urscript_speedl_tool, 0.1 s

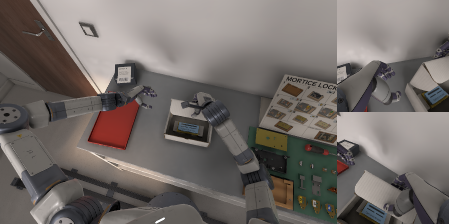R 90 749 379, -25 97 4, 16 0 99, 51, tips 17 13 125, 21 80 126, 4 80 126, -13 81 121, -27 82 109. L -111 786 443, 65 75 -12, -30 10 -95, 49, tips 15 -15 124, 21 -79 125, 4 -79 125, -13 -79 122, -28 -81 110. Base. Camera 946, -3 90 44, 100 4 0

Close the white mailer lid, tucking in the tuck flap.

speedl(in_tool([-0.026, -0.091, 0.063, 0.04, -0.13, 0.05]), a=5) # right
rq_move(122) # right
set_thumb([-0.013, -0.005, 0.001]) # right
set_index([0.000, 0.000, 0.000]) # right
set_middle([0.000, 0.000, 0.000]) # right
set_ring([0.000, 0.000, 0.000]) # right
set_little([0.000, 0.000, 0.000]) # right
speedl(in_tool([-0.160, -0.056, -0.109, 0.25, -0.54, -0.16]), a=5) # left
rq_move(144) # left
set_thumb([0.000, 0.028, 0.000]) # left
set_index([0.000, 0.000, 0.000]) # left
set_middle([0.000, 0.030, 0.000]) # left
set_ring([0.000, 0.013, 0.000]) # left
set_little([-0.001, 0.025, 0.000]) # left
set_base([0.000, 0.000, 0.00])
